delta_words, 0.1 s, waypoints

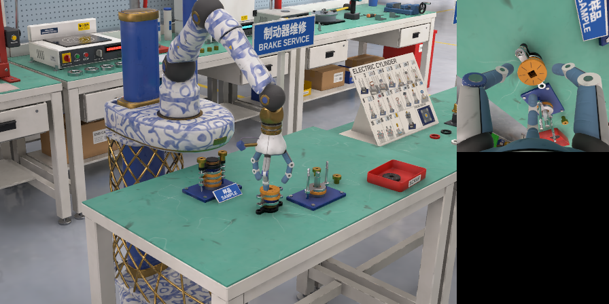R 128 754 1779, 0 100 0, 29 0 96, 72, tips 0 -44 147, 38 22 146, -38 22 147. Base. Camera 848, 0 35 94, 100 -1 0

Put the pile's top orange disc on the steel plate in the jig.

R down 11 near 2 ccw 1 open 1i499500500m500501500 B500500500
